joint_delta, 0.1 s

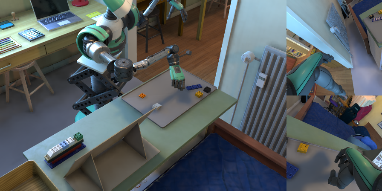R joints 100 34 -90 100 54 -105 111, 568 -140 75, -1 -1 -100, 66 -75 0, 13, tips 17 27 106, 17 67 107, 6 43 75, -9 40 66, -21 39 60. L joints 6 55 55 129 74 -110 9, 362 436 211, 0 0 -100, -100 0 0, 96, tips 15 12 123, 21 -106 124, 4 -106 125, -13 -107 122, -28 -104 102. Torso joints 173. Base. Camera 876 -1442 1115, -29 71 -64, 92 38 1

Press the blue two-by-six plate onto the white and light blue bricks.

R495392502385496502501501t500500500i500500500m500500499r500500500l500501500 B500500500
